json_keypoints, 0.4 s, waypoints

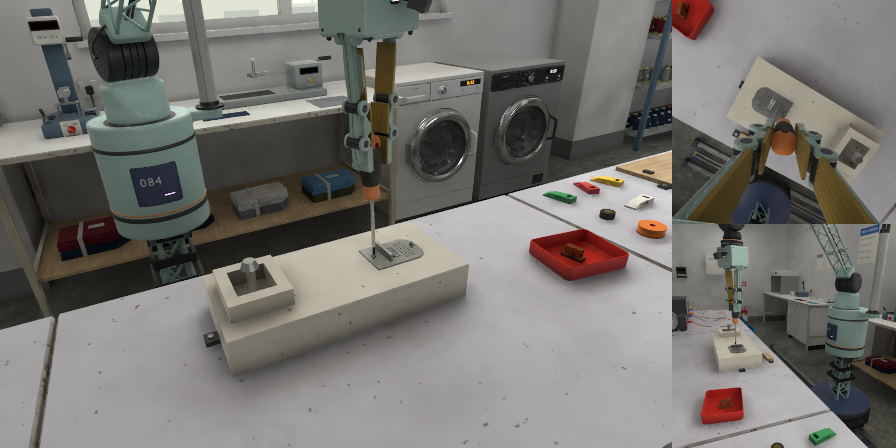R 882 290 252, 0 0 -100, 38 -93 0, 31. Camera 1455 -29 461, -82 36 -45, 43 90 -5
{"arm": {"points": [881.7, 289.5, 372.3, 872.1, 313.3, 252.3, 891.2, 266.1, 252.2]}}

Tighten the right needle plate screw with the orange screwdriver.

{"arm": {"points": [882.2, 289.4, 372.1, 873.4, 294.6, 252.2, 890.7, 284.5, 252.1]}}
